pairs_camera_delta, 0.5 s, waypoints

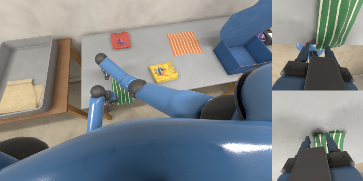R -187 -138 887, 11 23 97, 97 -25 -5, 55. L -156 78 797, 22 32 92, 97 -21 -15, 55. Base. Camera 1594, 0 -40 -92

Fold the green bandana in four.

R: position x=+45 y=+13 z=-39 rotation rx=+4.9 ry=-8.2 rz=-13.7 | L: position x=-11 y=-4 z=-24 rotation rx=+10.3 ry=+1.1 rz=+19.5 | base forward=+0 left=+0 turn_left=+0.0
